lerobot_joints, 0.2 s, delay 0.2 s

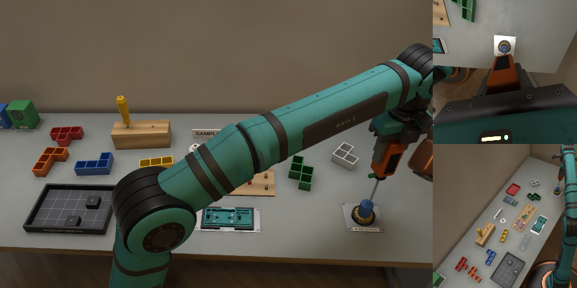R joints -14 13 71 1 96 101, 763 184 244, 0 1 -100, 100 6 0, 42. Base. Camera 308 -332 846, 9 73 -68, 98 -17 -5
{"j1.pos": -14.4, "j2.pos": 13.3, "j3.pos": 70.6, "j4.pos": 0.8, "j5.pos": 95.9, "j6.pos": 101.1, "grip.pos": 38, "forward.pos": 0.0, "left.pos": 0.0, "turn_left.pos": 0.0}

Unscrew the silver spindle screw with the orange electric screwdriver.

{"j1.pos": -14.7, "j2.pos": 12.8, "j3.pos": 73.0, "j4.pos": 0.8, "j5.pos": 94.0, "j6.pos": 101.4, "grip.pos": 29, "forward.pos": 0.0, "left.pos": 0.2, "turn_left.pos": 0.0}
